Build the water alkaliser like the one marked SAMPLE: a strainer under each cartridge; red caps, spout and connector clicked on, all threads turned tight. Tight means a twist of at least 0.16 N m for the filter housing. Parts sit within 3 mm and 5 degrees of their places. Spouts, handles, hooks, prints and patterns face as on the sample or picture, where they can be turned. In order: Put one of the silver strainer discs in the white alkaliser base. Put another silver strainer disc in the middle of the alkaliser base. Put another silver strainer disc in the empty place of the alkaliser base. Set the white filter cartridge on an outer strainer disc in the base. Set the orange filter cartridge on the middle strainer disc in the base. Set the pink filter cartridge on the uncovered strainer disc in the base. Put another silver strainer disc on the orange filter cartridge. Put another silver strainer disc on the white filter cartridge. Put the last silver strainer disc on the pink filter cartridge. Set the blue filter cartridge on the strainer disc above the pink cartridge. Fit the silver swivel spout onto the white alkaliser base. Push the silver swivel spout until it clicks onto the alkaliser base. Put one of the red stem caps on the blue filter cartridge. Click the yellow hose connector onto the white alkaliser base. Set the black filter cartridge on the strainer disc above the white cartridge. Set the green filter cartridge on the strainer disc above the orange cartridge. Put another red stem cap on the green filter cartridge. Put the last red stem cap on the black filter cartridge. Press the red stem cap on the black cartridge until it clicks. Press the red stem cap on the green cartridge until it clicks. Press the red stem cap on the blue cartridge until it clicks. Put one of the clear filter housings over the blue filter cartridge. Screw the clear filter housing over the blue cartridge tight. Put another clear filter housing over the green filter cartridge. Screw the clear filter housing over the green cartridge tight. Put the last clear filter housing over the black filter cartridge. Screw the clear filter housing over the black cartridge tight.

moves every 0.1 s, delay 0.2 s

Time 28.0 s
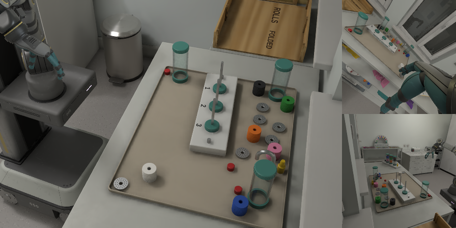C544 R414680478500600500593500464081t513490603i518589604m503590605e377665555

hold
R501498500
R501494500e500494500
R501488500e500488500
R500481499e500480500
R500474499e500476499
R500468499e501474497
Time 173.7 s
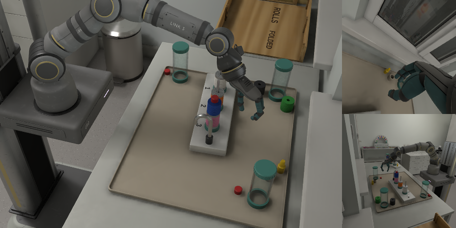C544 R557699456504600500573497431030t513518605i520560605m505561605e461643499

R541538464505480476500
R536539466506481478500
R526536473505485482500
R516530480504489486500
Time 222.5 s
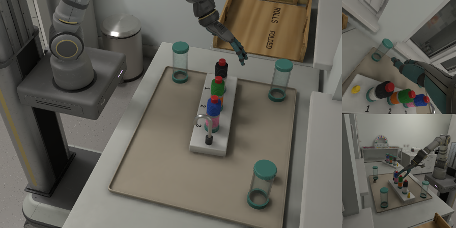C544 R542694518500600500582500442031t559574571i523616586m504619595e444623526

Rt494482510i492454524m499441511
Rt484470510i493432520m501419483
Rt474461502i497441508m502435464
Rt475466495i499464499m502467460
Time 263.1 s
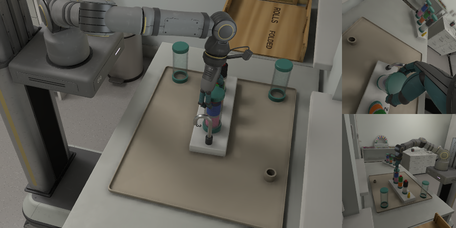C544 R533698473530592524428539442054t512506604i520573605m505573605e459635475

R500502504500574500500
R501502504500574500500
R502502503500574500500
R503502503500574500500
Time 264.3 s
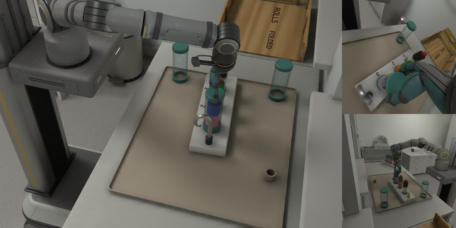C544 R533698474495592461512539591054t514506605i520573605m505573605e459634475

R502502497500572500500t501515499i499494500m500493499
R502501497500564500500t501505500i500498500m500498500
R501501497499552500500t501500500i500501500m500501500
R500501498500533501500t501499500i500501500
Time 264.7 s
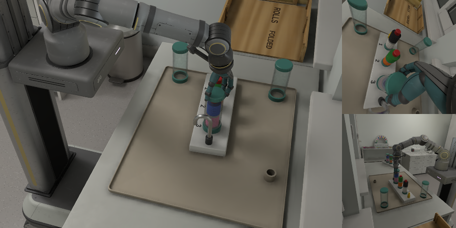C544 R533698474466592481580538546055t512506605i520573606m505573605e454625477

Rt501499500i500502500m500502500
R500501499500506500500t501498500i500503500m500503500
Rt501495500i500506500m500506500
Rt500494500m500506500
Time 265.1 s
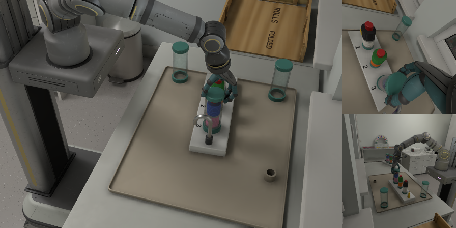C544 R533699473461592495591539514059t512503604i520575605m505575605e454622480

Rt500496500i500503500m500504500
Rt500499500m500501500
R500497500500493500500
R499494501500481500500
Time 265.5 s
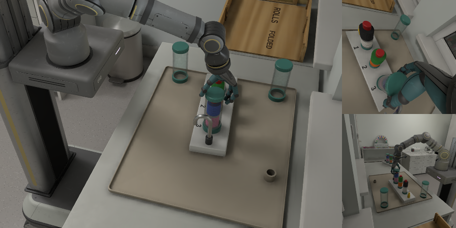C544 R533699473462592495591539513070t513498604i520580605m505580605e453622480

R499491502500464500500
R499491502500447500500
R499493502500435500500
R498497502500429500500
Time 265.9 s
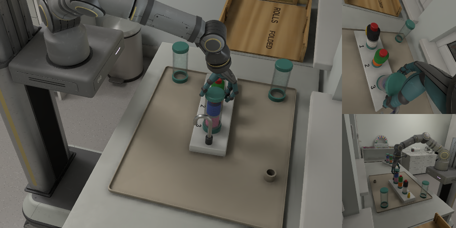C544 R533697474463592488588539528069t513498604i520580606m505580605e453623478

R497499502500427500500
R496500501500426500500
R496500500500426500500
R497500499500426500500
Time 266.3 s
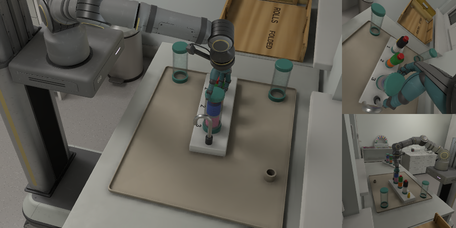C544 R533696474481592466544539581069t513498604i520580606m505580605e456630475

R497500499500427500500
R497499499500427499500
R497499498500427500500
R498499498500426500500
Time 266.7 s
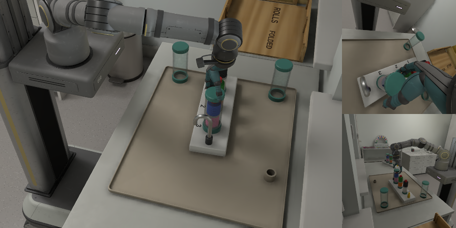C544 R533696473516592465461539583069t513498604i520580606m505580605e461636477

R498500497500426500500
R499500497500426500500
R499500496500427500500e493498495
R500499496500427500500
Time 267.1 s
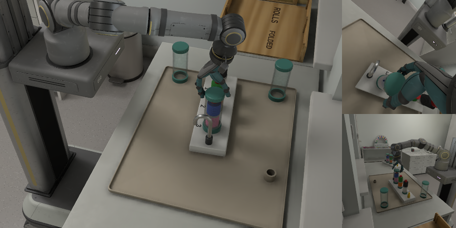C544 R533696473536592485415539536069t513498604i520580606m505580605e462636477

R501500496500427500500
R502499497500427500500
R502499497500426500500
R503500498500426500500
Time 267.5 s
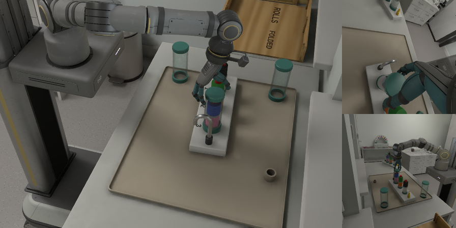C544 R533696473534592520421539453069t513498604i520580606m505580605e458634475

R503500498500426499500
R504500499500427499500e483504487
R503501500500427500500t500506500i500496500m500495500
R503504501500427500500
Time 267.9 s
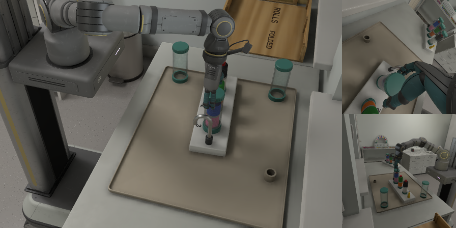C544 R533696473508592538482539410069t513498604i520580606m505580605e453633471

R503506502500432500500i500496500m500495500
R502508501500442500500t500505500i500496500m500495500
R501507501500458500500t500505500i500496500m500495500
Rt500505500i500496500m500501500
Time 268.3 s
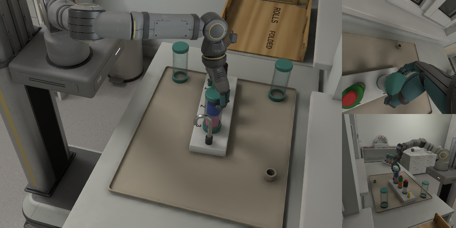C544 R533697473478592532552539424059t513504604i520576605m505576605e449637468

R500502500501490500500t499501500i499500500m500499500
R500502500t500508500i499498500m500497500
Rt500515499i499494500m500492499
Rt500520499i500491500m500490499
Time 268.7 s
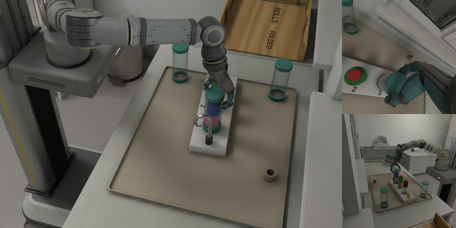C544 R533698473470592525572539442057t513504604i520574605m505575605e449638467

R500501500500503500500
R499501499500514500500t500520498i500491500m500490499
R499502499500528501500
R498502498500547501500e505495505
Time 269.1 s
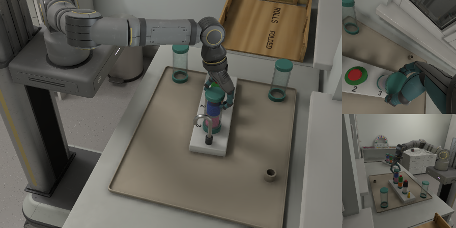C544 R533698473470592525572539442054t513506604i520573605m505573605e449638467

R497502498501561501500
R496502498501571501500
R496502499501575501500
R496502500500577501500
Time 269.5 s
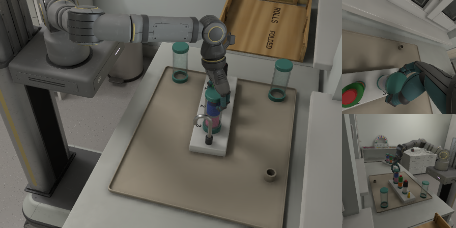C544 R533698473486592536535539415054t512506604i521573605m505573605e450637468

R496502501500577501500
R496502502500577501500
R497502503501576501500
R498502503501576501500e515509508
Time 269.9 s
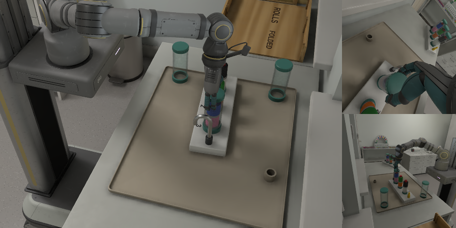C544 R533699473518592535459539418054t512506604i521573605m505573605e455635472

R498502504501576501500
R499502504501576500500
R500502504500576500500t503520498
R501502504500576500500
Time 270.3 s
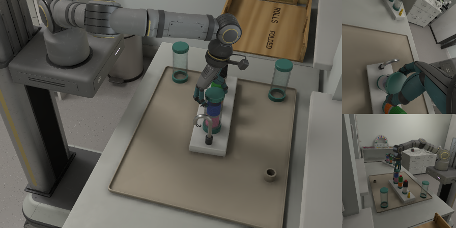C544 R533699473538592510411539477054t512506604i521573605m505573605e460636475

R502502504500577501500
R503502503500577500500
R503502503500575500500
R503502502500566500500
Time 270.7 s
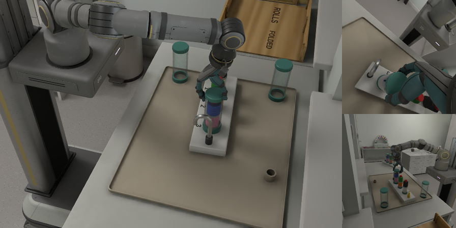C544 R533699473532592478424539551054t514506604i521573605m505573605e462638476

R503502501501555500500
R502501500501544500500
R502501500500537500500
R502502500500533500500e494497496
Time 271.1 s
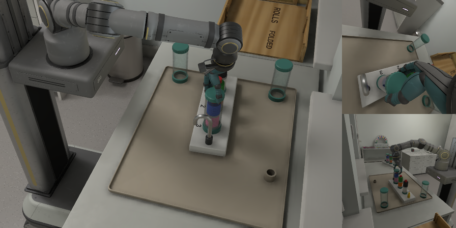C544 R533699473508592462481538590054t514506604i521573605m505573605e460636475

R502502500499532500500
R502501499500531500500t500520498
R502501499500531501500
R502501499500531501500
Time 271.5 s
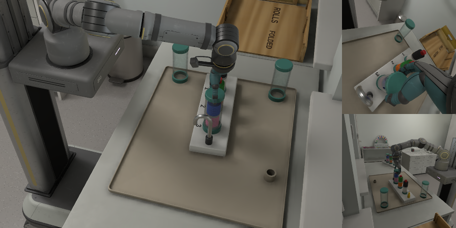C544 R533699473496592462510539592054t514506604i521573605m505573605e458635475

R502501499500532501500
R502502499499532500500
R502502499499531500500t505519498i498492500
R502501499499526500500
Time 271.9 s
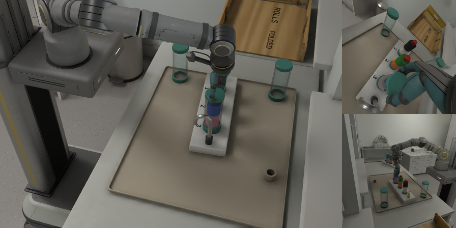C544 R533699473483592466540538584054t511507604i522572605m506574605e457633474

R502501499500520500500
R501500500500495500500t510520499i497492500
hold
Rt513520498i496492499
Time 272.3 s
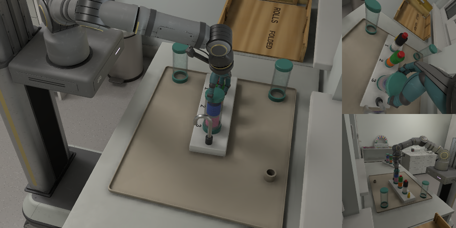C544 R533699474475592471559538571053t507507604i523571606m506573605e455630475

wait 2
Rt506513499i498494500m499493499
R500500500499500500500t501503500i499499500m500498500
Rt500499500i500501500m500501500
R500500500t500499500i500502500m500502500
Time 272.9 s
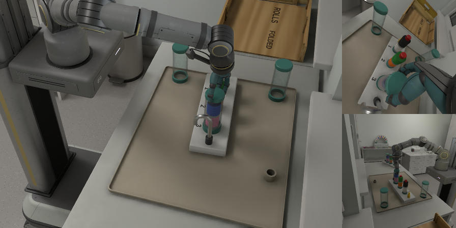C544 R533699473479593469551538577054t511506604i522572605m505573605e456632474

Rt501499500i500502500m500502500
Rt501498500i500503500m500503500
Rt501494500i500506500m500506500
Rt502494500i499505500m500505500
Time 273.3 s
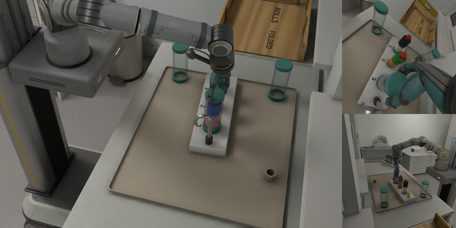C544 R533699474479592468550538577059t511503604i522575605m505575605e456631474

Rt501496500
R500498500i498501500
R500490500
R500479500
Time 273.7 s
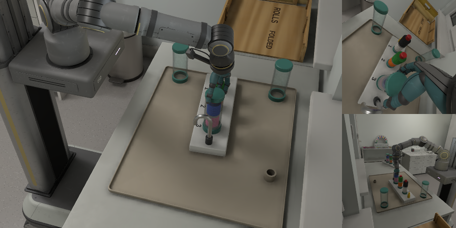C544 R533699474479592468551539577069t512498604i521579605m505580605e456631474

R500467500
R499463500
R500471500
hold
